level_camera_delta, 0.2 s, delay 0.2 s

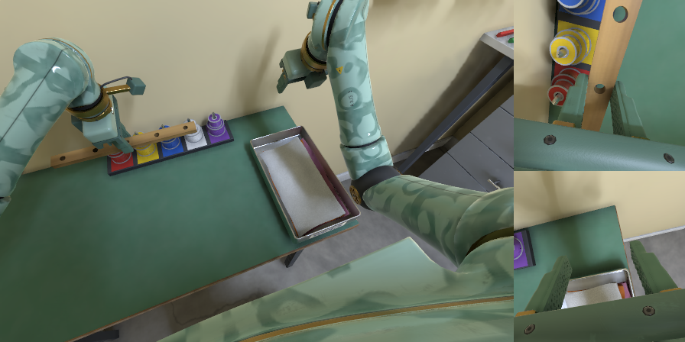R 92 354 478, -17 87 47, 94 0 34, 65. L -303 407 340, -5 99 16, 34 17 -93, 25. Base. Head -20 57. Camera 524, 0 84 54, 100 0 0

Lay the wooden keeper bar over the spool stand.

R500500500 L528499521502500501475 B500500500 E500500
